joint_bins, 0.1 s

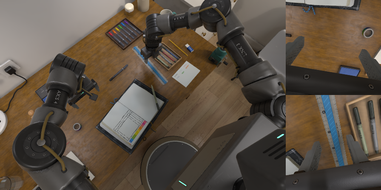R joints 98 27 -125 77 -59 12 -31, 613 -301 72, 4 0 -100, -14 -99 0, 51. L joints 105 4 -116 65 -73 24 151, 624 108 192, 0 0 -100, 0 100 0, 110. Torso joints 696. Camera 261 107 929, 24 -24 -94, -70 -71 0

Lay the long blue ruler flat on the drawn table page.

127 128 128 127 128 128 128 117 128 128 128 128 128 128 128 255 128
